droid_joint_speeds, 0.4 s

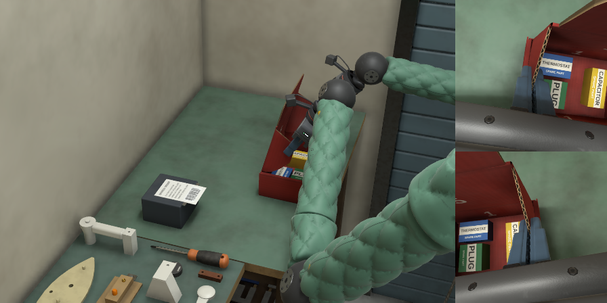R joints -1 50 -7 117 43 -57 8, 706 -432 966, 67 20 -71, 31 -95 2, 2. L joints 33 -1 -61 101 -2 -108 69, 661 -213 962, 51 11 -85, 18 -98 -2, 2. Torso joints 854. Camera -6 1067 1902, 47 -69 -55, -83 -56 0

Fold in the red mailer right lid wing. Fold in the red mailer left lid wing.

[-0.39, -0.38, 0.26, 0.08, -0.53, 0.55, 0.25, 1.00, -0.05, -0.01, -0.29, -0.07, -0.60, 0.06, 0.48, 1.00, 0.001]
